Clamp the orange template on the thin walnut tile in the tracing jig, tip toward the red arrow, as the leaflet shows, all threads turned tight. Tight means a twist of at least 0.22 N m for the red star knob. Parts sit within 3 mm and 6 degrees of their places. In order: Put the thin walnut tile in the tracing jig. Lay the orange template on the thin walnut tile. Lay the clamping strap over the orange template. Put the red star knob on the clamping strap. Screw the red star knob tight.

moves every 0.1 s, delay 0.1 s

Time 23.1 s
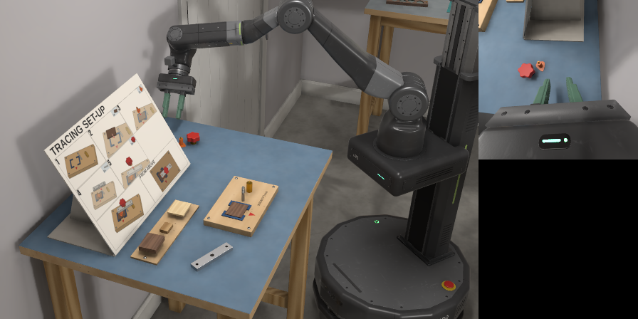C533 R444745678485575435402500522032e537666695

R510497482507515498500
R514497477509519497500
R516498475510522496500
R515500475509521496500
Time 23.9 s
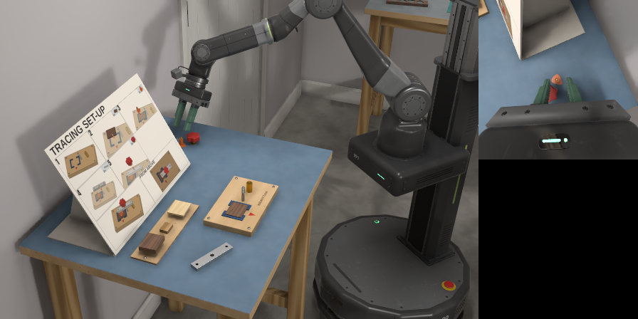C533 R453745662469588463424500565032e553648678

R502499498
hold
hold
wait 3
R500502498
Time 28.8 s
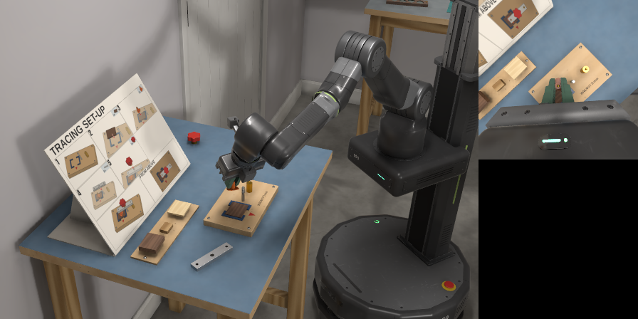C533 R493739579478588542588499547011e571664617

R506520491499507500500
R502516497
R501512501
R500507501
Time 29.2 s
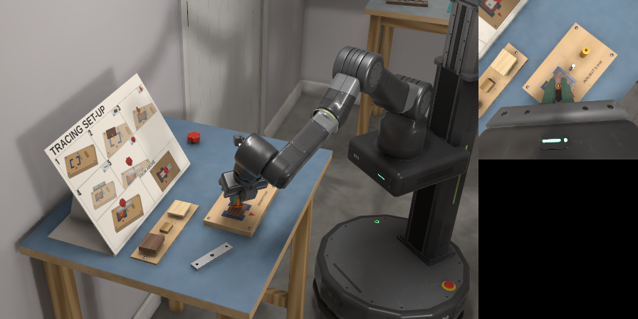C533 R495747575482588544592500538011e570671611

R500502501
hold
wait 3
R500499502
R500499503
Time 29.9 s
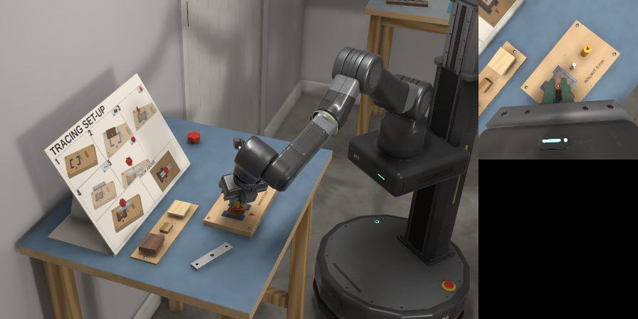C533 R495748575482588544592500539011e570672611

hold
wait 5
R500500501
R500501501500499500500
R500503501
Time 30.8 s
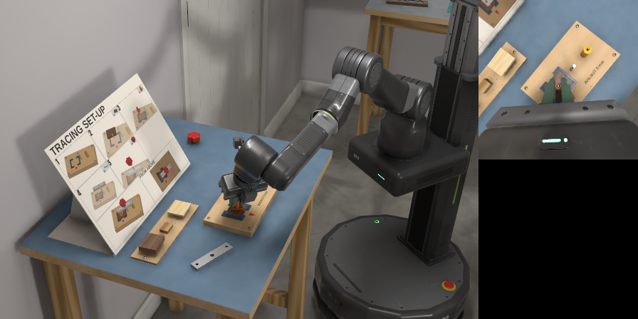C533 R495749576482588544592500539011e570672611

R500503501499499500500
R500503501
R501502501
R501501501
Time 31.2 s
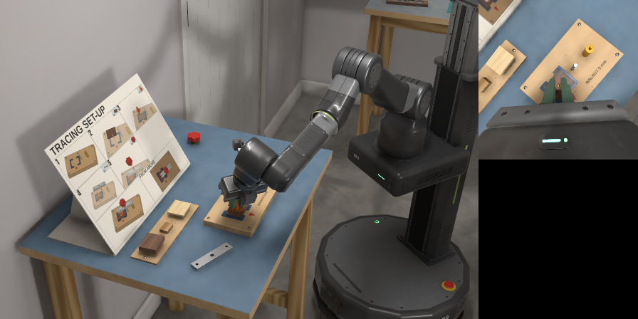C533 R494750576481588543592500540011e570672611

hold
hold
R500500501500500500517
hold
hold
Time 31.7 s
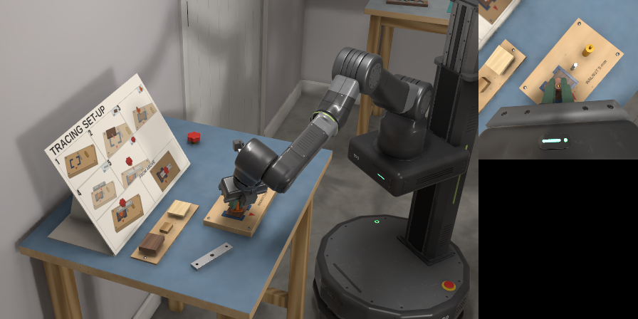C533 R494750575481588543592500540011e570672611

hold
hold
hold
hold
hold
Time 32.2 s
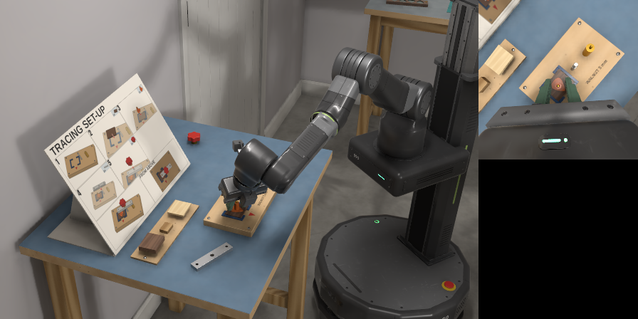C533 R494751575481588543592500540028e569672611

R501496500
R502492499
R502486497500499500500
R502482495500497500514
R500481491501492501500
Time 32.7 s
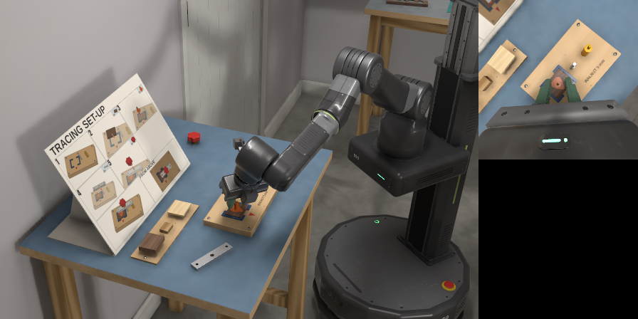C533 R495748575481588543591500540028e570672611

R498483488502485501500
R495489485502477501500
R492493483503470502500
R491496480503466504500
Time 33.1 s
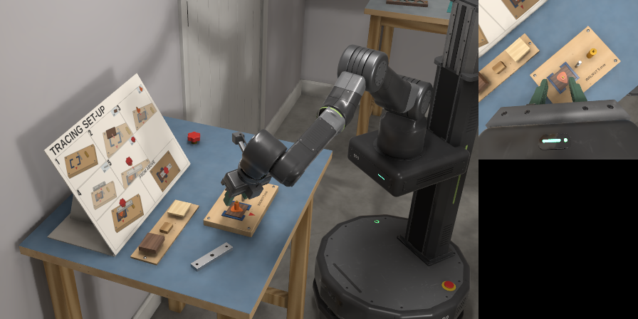C533 R494741569471587540581500559042e573670610

R490497479502465504500
R491498479502464504500
R491499478501464505500
R492500477501464505500
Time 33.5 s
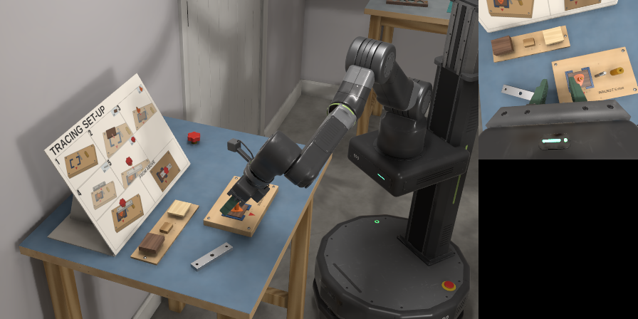C533 R490740560450584523541500591042e577664612

R493500477500464505500
R493501477499464504500
R494501477499464504500
R494503477498464504500
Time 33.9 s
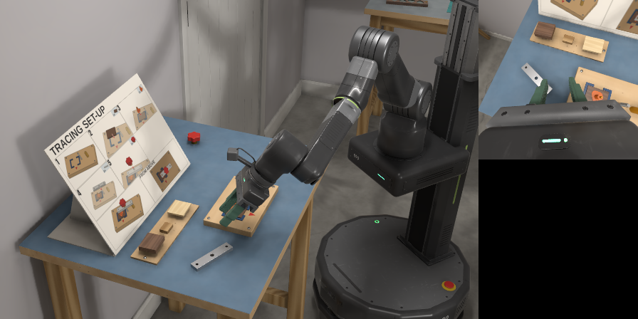C533 R486741549440580494489500599042e579659616

R495503479497466504500
R496506482497471504500
R497509485497477503500
R496512489498485501500
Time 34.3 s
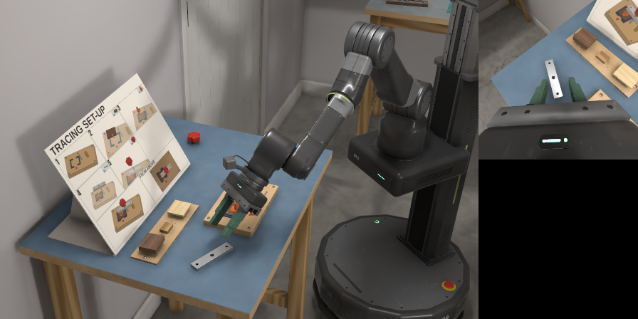C533 R484743540446576463444500583042e576659618

R497513494499492500500
R498512497500496500500
R499508499
hold
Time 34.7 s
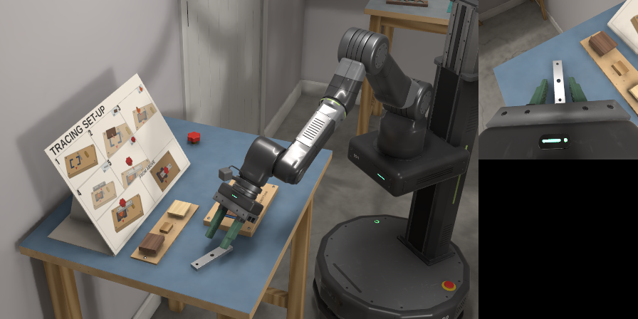C533 R483749536451575454431500573042e573663617

hold
hold
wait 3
R499503500
R497506498
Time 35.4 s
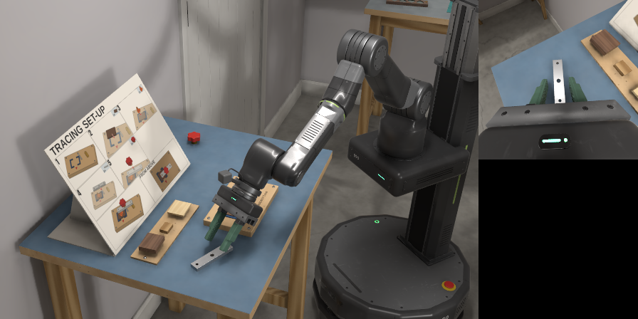C533 R483750536452575454432500573042e573663617

R494511496499501501500
R493513495
R495512496
R497506498
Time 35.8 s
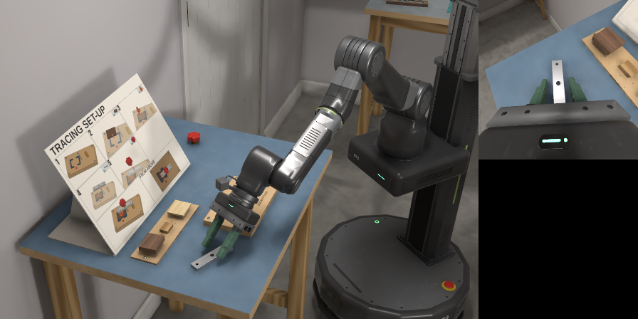C533 R480754534451574454432500573042e571667614

R499502500
R500500501
hold
R501499501500500500474
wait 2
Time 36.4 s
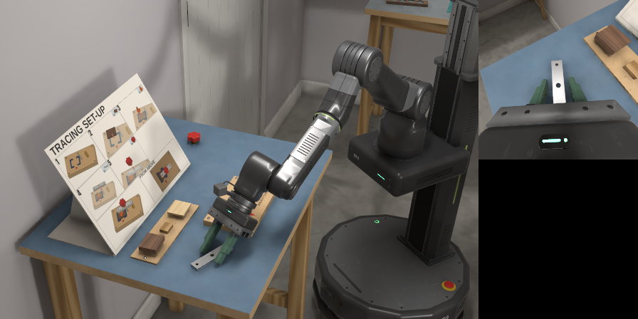C533 R479756533451574454432500573042e570669613

hold
R500499502
hold
hold
hold
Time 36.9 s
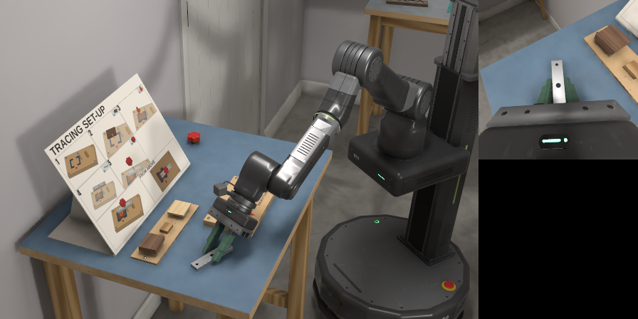C533 R479756533451574454432500573023e570669613

R500495501500500500490
R501491501
R502484504500499500500
R504480509500498500500
R507476519500495500500
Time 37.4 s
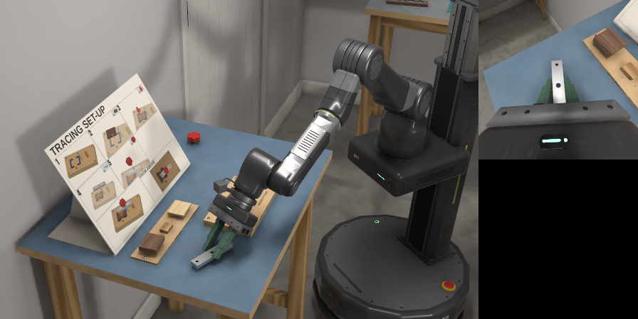C533 R480753534451574454432500573023e570667614

R511474529500493500500
R514476538500491500500
R517479544500489499500
R518482548500487499500
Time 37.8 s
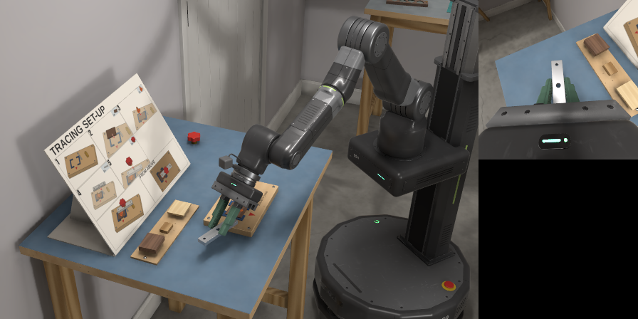C533 R484743545455574450425500566023e574655624

R519484549500487500500
R519488549500487500500
R520491549500487499500
R518495545500488499500
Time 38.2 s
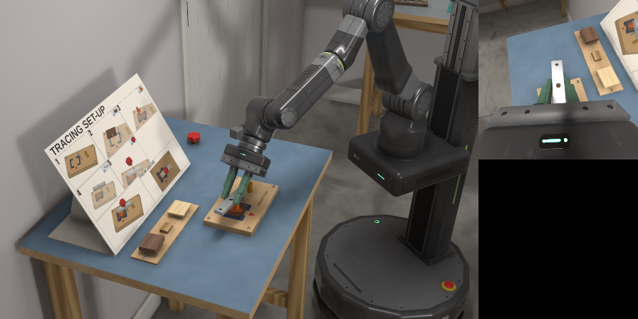C533 R492737565465574442414500551023e578642640

R515499539500490499500
R511505528501492499500
R507508518501495500500
R504507508500498500500
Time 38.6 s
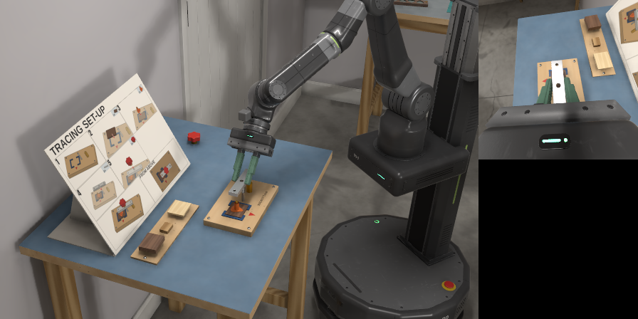C533 R498737581475574438408500538023e580636651

R502505503
hold
hold
hold
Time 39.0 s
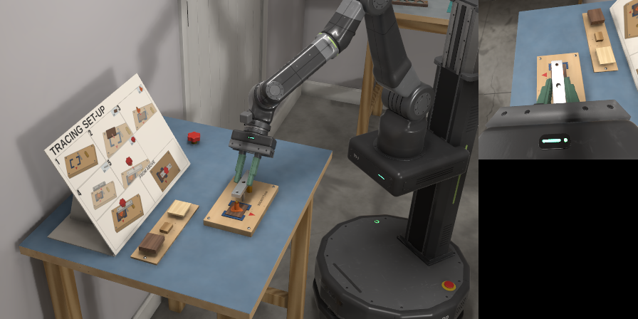C533 R499739583476574437407501536023e579637652

hold
hold
hold
R501499500
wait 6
R500500501
R500502501
R500503500500499501500
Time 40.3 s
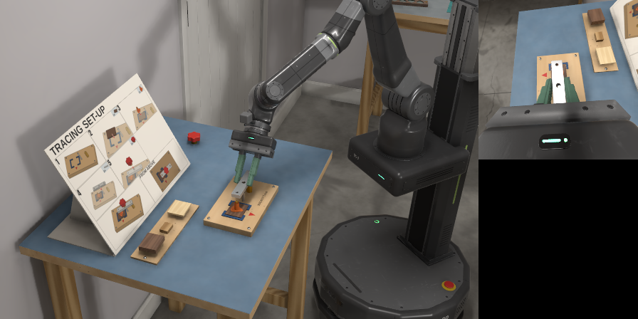C533 R499740583476574437407500537023e579637652

R500505500
R500506501
R501507501499500500500
R501506500
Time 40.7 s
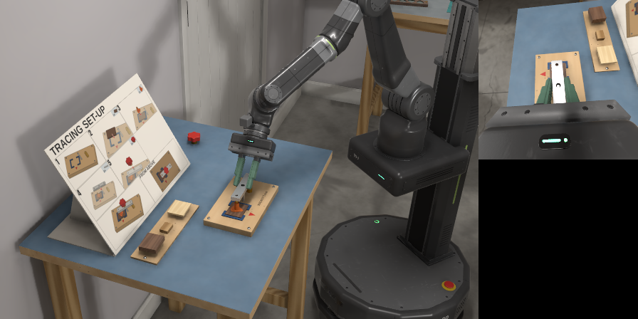C533 R498742583476574437407500536023e578638651

R501506500
R501505501
R501504500
hold
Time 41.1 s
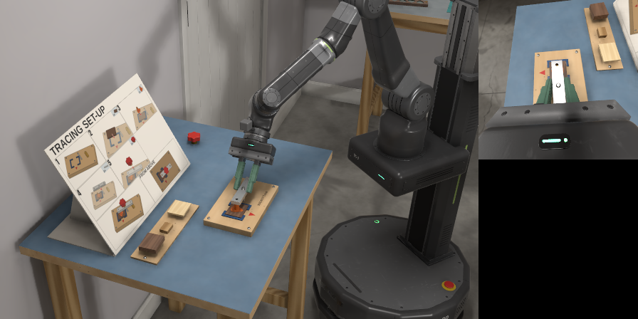C533 R499745583476573437407500536023e576639650

hold
hold
hold
hold
R500500501500500500515
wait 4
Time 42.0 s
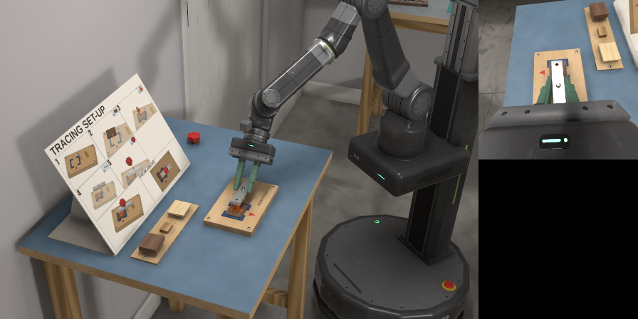C533 R498745583476574437407500536029e576639650

R501499500
hold
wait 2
R501496502
R501493504500501500518
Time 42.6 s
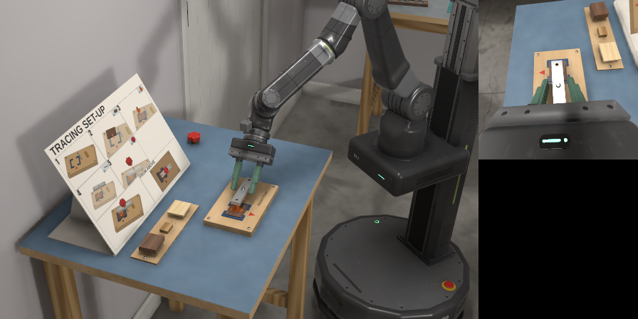C533 R498745583476574437407500536038e576639650

R500488509501501500500
R497484515503502499500
R491482526505504498500
R485484536508506497500
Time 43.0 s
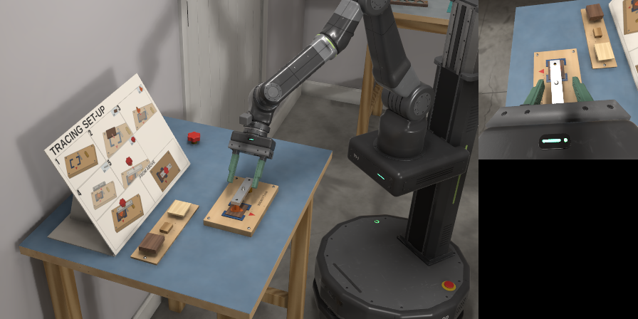C533 R498741586475575439407500537056e578637653

R480487546511508495500
R476491551513509493500
R473493555513510493500
R473495556513511493500
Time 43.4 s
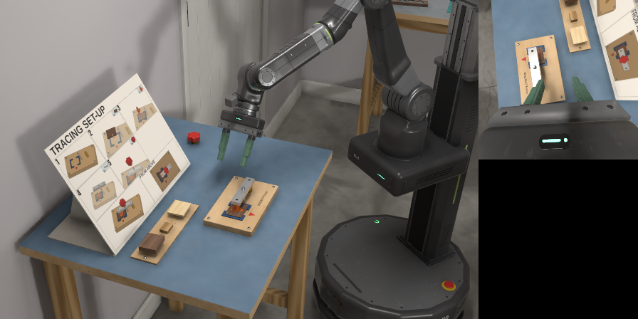C533 R490735604475585453412500547056e579635658

R474497556513511492500
R475499556513510491500
R475501556513510491500
R475503555512510491500
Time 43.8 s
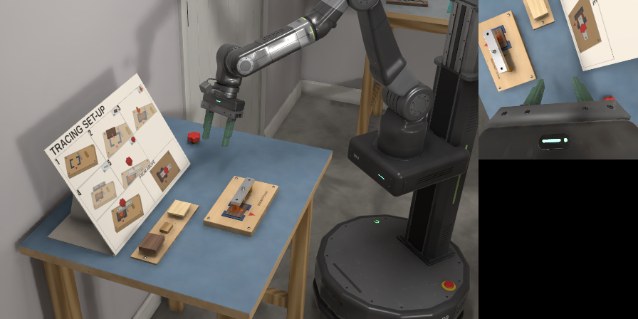C533 R478734628480594473420500560056e572637662

R475505555512510490500
R476507553511510490500
R480511546509509491500
R484515537507507493500
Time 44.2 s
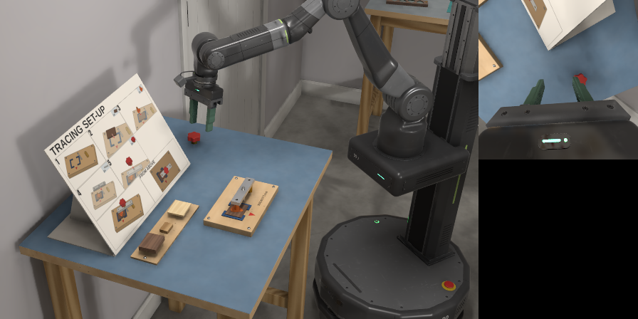C533 R468736651492599491430500571056e559645665

R490517524505505495500
R495516513503503497500
R499512505
R500508502
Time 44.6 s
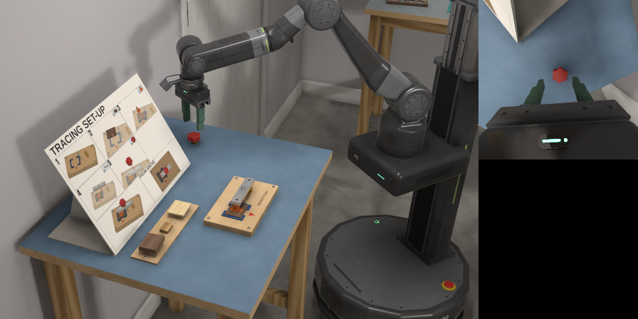C533 R462743663500600499436501576056e550653667

R501504500
hold
hold
hold
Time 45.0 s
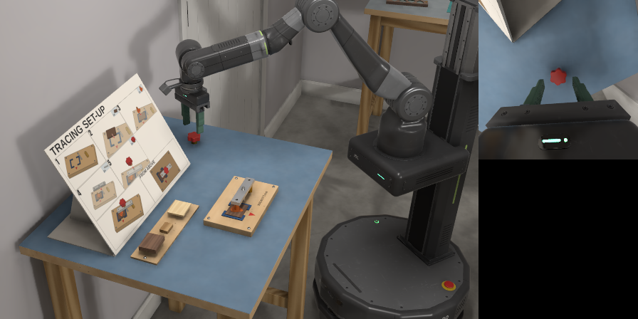C533 R462746663500600500436500576056e549654667

hold
hold
R501499499
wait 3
R502501500501502500500
R502502500501504500500
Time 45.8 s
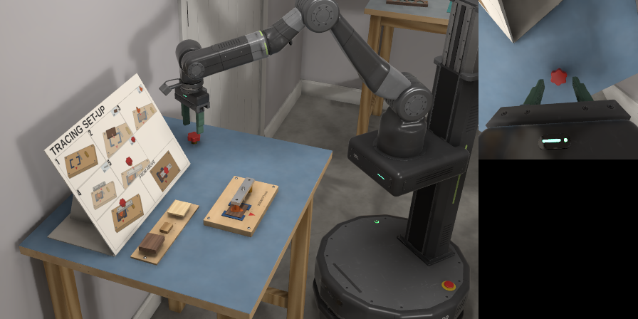C533 R462746663500600500436500577056e549654667

R502505500500507500500
R501508501500510501500
R501511501500509501500
R501512500500507500500
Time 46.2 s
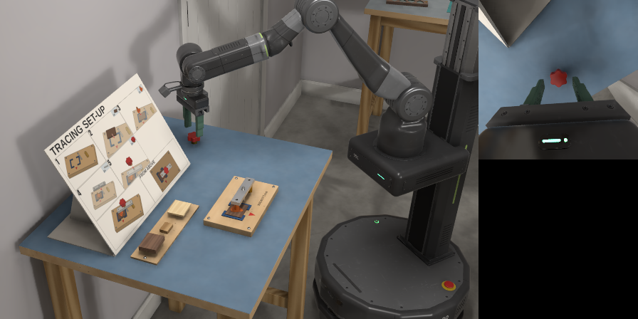C533 R462749663500600500445499584056e549654667

R501513500500504500500
R501512500500502500500
R502509500
R501506500
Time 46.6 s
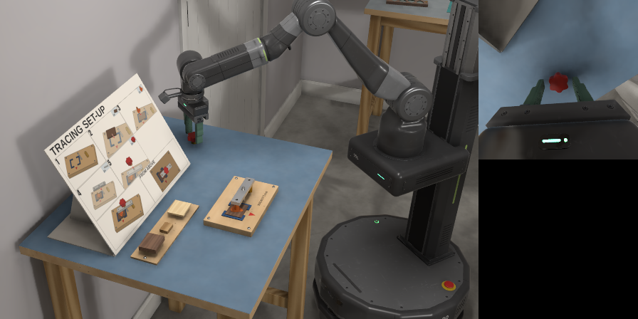C533 R462754663500600500450500586056e547656666

hold
R501500500
R501499500500500500471
hold
hold
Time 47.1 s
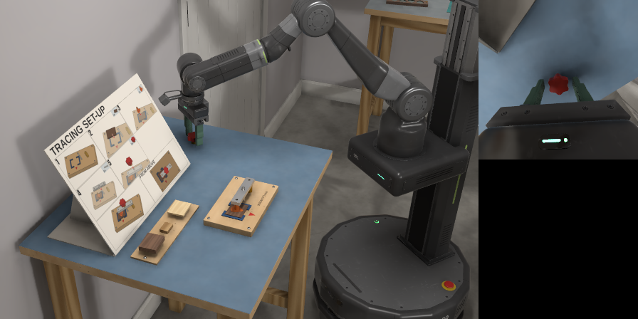C533 R462755663500600500450500586056e546657666

hold
hold
hold
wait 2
R502496500500500500490
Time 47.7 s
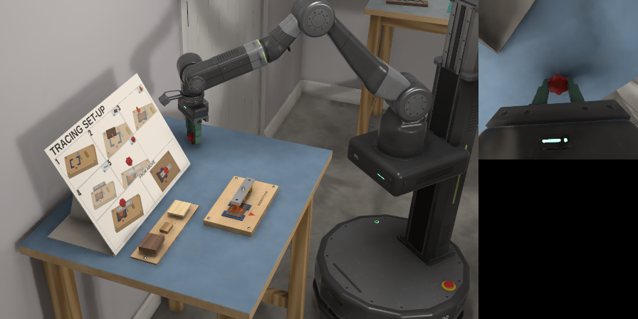C533 R462756663500600500450500586035e546657666

R502491498500498500500
R504486494500493501500
R506483489500488501500
R510481481500480500500
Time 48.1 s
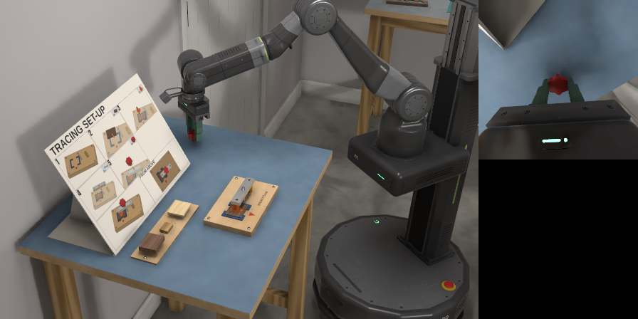C533 R463752662499600500444500583035e548655666

R512482475500472499500
R515484470500467500500
R516486468500464500500
R517487468500463500500
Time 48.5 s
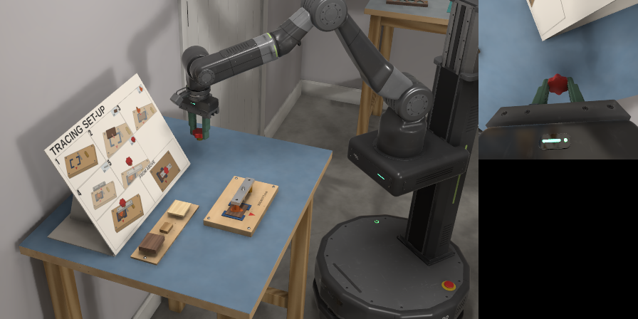C533 R468745651500600500415500552035e553651662

R516488468500464500500
R516489468500464500500
R516489468500463500500
R516490468500463500500
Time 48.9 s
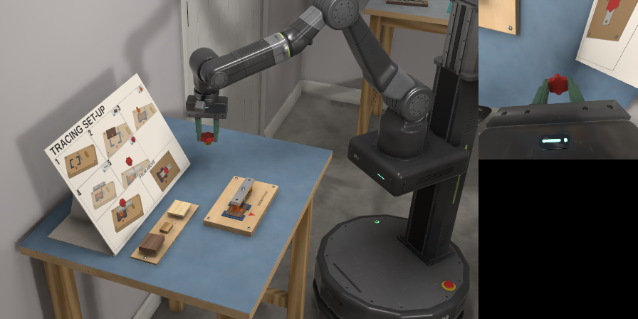C533 R475740637500600500400500500035e559648657

R516491468500463500500
R516492468500464500500
R517493468500464500500
R517494468500463500500
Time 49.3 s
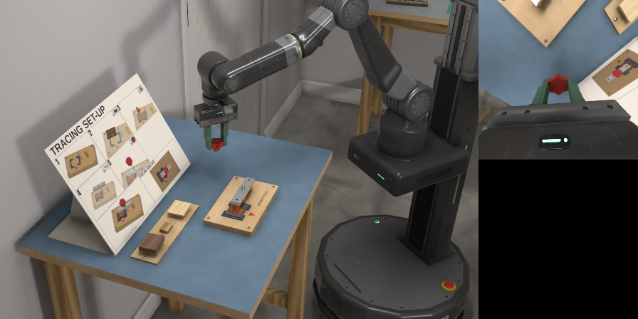C533 R482737623499600500415500448035e564646651

R516494468500463500500
R515495468500463500500
R516496468500463500500
R516497468500464500500
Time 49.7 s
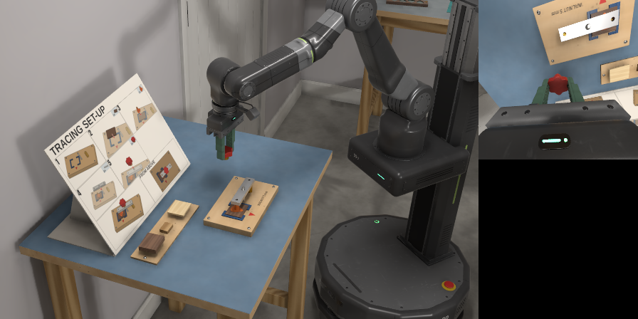C533 R489735607499600501461500408035e569646644

R516497468500464500500
R516498468500463499500
R516499469500464499500
R514501472499467500500
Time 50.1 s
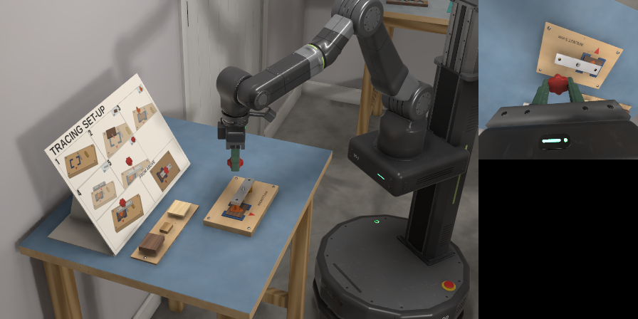C533 R495734595500600501508501400035e571646640

R512504475499471500500
R509507482500478500500
R506509489500486500500
R504507495499493500500
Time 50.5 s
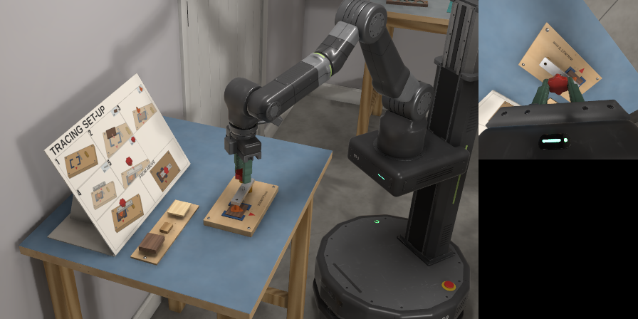C533 R499737585500600501546501411035e573649634

R502505499
R501503501
hold
hold
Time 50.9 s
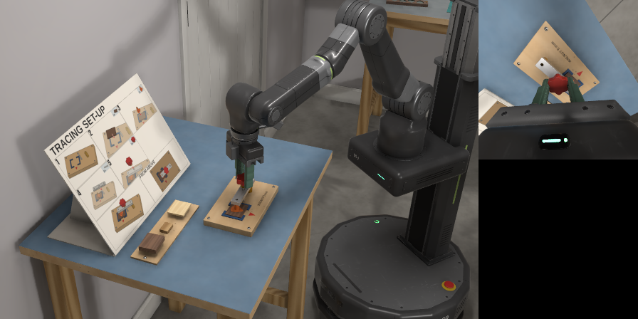C533 R500739584500600500548500412035e573649633

hold
hold
hold
R500499502
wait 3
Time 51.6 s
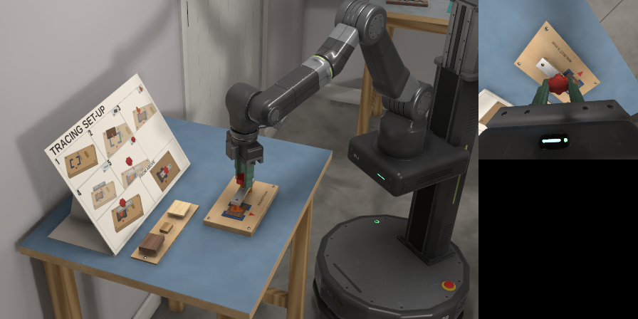C533 R500739585500600500548500412035e573649633

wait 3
R500499501
R499500501
R499502501500500501500
R500503501
R501502501
R501501501
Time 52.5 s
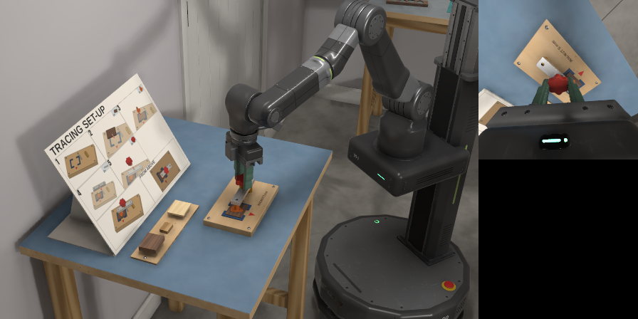C533 R499740585499600500548500412035e572649633

hold
hold
hold
R500499501500515500500
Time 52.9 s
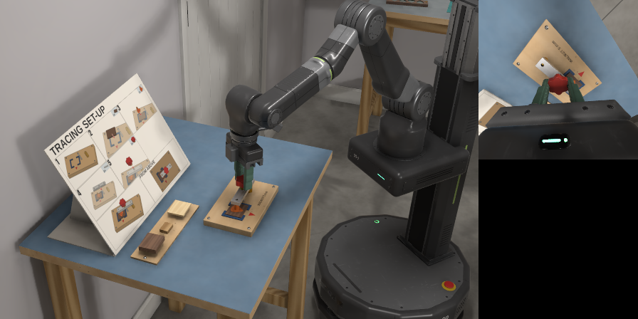C533 R499741585499600500548500412035e572649633

R500499501500531500500
R500499501500545500500
R500499501499554500500
R500499501499558500500
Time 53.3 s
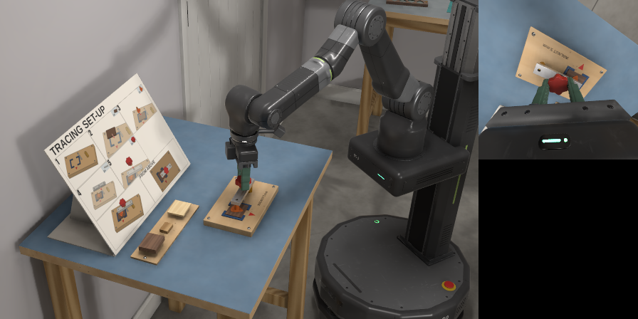C533 R499741585499600500499500400035e572650633

R500499501499559500500
R501499501499560500500
R501499501499560501500
R501499501499559501500
